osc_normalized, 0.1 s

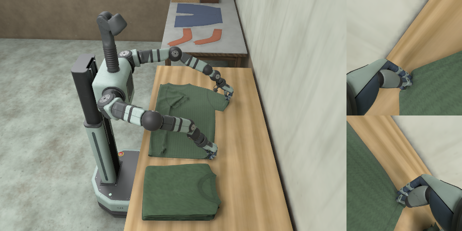R 586 -251 14, 0 0 -100, 100 0 0, 0, tips 12 32 105, 18 43 106, 2 40 105, -11 38 103. L 718 241 14, 1 0 -100, -100 -1 -1, 0, tips 13 -34 106, 18 -45 106, 3 -39 106, -11 -38 103. Base. Camera 460 -1228 1188, -6 74 -67, 100 6 -1

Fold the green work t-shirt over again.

[-0.003, -0.001, 0.018, 0.002, -0.032, 0.001, 1.00, 0.000, 0.000, 0.000, 0.000, 0.000, 0.000, 0.000, 0.000, 0.000, 0.000, 0.000, 0.000, -0.011, 0.002, 0.031, -0.007, -0.022, 0.000, 1.00, 0.000, 0.000, 0.000, 0.000, 0.000, 0.000, 0.000, 0.000, 0.000, 0.000, 0.000, 0.000, 0.000, 0.000, 0.000]
